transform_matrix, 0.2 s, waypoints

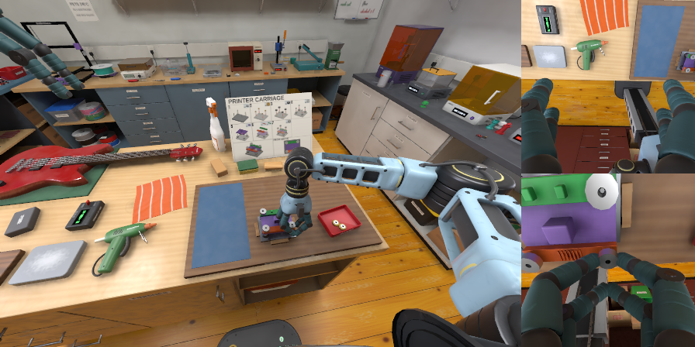R 369 -158 951, -29 2 -96, -9 -100 1, 13, tips 18 -15 130, 19 15 131, -19 5 127, -19 -5 127. L 476 304 1351, 0 0 -100, 0 -100 0, 112, tips 19 66 131, 19 -66 131, -19 -66 131, -19 66 131. Base. Head -10 45. Camera 133 -14 1448, 69 -12 -71, -17 -98 0
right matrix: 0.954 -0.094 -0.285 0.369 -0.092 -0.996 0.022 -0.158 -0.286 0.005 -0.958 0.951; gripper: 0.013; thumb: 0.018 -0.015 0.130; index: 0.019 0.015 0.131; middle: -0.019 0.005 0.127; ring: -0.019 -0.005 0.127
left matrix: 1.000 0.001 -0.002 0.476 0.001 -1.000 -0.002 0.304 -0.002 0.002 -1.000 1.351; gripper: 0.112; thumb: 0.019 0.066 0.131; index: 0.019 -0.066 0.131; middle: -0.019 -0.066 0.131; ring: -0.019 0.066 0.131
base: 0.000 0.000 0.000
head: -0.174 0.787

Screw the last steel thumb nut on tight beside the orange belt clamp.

right matrix: 0.683 -0.700 -0.209 0.374 -0.671 -0.714 0.197 -0.149 -0.287 0.006 -0.958 0.951; gripper: 0.000; thumb: 0.019 0.014 0.112; index: 0.019 -0.029 0.097; middle: -0.019 -0.028 0.100; ring: -0.019 0.028 0.100
left matrix: 1.000 0.000 -0.001 0.476 0.000 -1.000 -0.001 0.304 -0.001 0.001 -1.000 1.351
